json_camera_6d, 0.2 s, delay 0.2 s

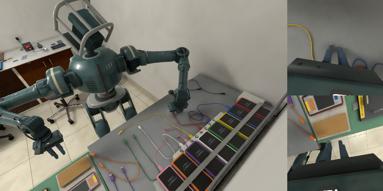R -418 292 715, 21 81 55, -82 45 -35, 23. L 209 107 958, 1 48 88, 96 -24 12, 19. Base. Camera 766, -10 -74 -66
{"right": {"position": [-0.418, 0.292, 0.715], "rotation": [0.533, 0.374, -0.759, -0.820, 0.450, -0.354], "gripper": 0.023}, "left": {"position": [0.209, 0.107, 0.958], "rotation": [-0.270, -0.842, 0.467, 0.963, -0.243, 0.118], "gripper": 0.019}, "base": [0.000, 0.000, 0.000]}

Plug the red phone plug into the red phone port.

{"right": {"position": [-0.417, 0.292, 0.715], "rotation": [0.534, 0.374, -0.758, -0.820, 0.450, -0.354], "gripper": 0.023}, "left": {"position": [0.204, 0.110, 0.960], "rotation": [-0.270, -0.842, 0.466, 0.963, -0.244, 0.118], "gripper": 0.019}, "base": [0.000, 0.000, 0.000]}
